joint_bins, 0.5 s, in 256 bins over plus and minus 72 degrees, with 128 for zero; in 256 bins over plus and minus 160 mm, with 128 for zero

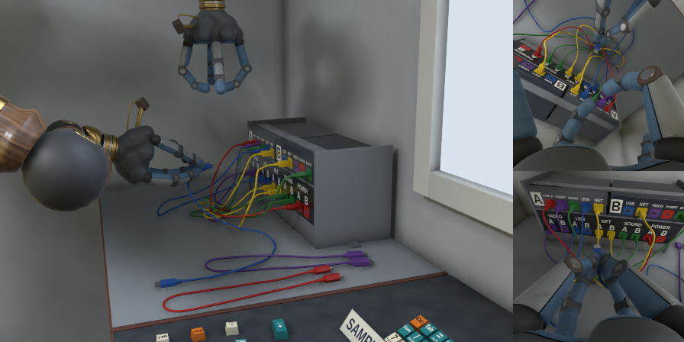R joints -6 55 -102 107 -20 -91 -137, 522 354 942, 85 43 -30, 15 -75 -65, 1, tips 0 -7 180, 9 3 183, 0 13 179, -14 -1 179. L joints -39 105 90 118 -103 -83 -67, 573 410 1101, 0 -1 -100, -98 -19 0, 24, tips 0 22 163, 146 0 158, 0 -22 163, -145 0 158. Torso joints 336. Base. Camera 728 -830 1209, -5 97 -23, 100 5 -3

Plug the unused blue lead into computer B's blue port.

104 123 150 95 127 132 128 0 128 128 128 128 128 128 128 128 128 128 128 128 145 124 130 126 132 127 158 32 128 128 128 128 128 128 128 128 128 128 128 128 128 128 128 128
